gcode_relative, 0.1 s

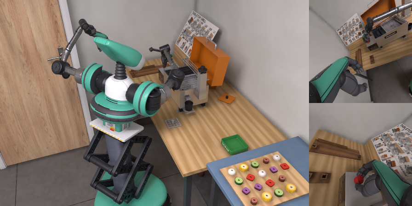R 664 114 181, 0 6 -100, 91 41 2, 18, tips 15 31 124, 24 65 125, 7 64 125, -10 43 56, -22 41 51. L 305 367 402, 0 0 -100, -94 34 0, 35, tips 15 -22 124, 24 -72 126, 6 -72 125, -10 -41 66, -22 -39 60. Base. Camera -984 -1036 1265, 65 49 -58, 59 -81 -4

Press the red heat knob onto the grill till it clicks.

T1 G91 G1 X0.0 Y0.0 Z0.0 A0.0 B0.0 C0.0 S3.3
T2 G91 G1 X0.0 Y0.0 Z0.0 A0.0 B0.0 C0.0 S35.4
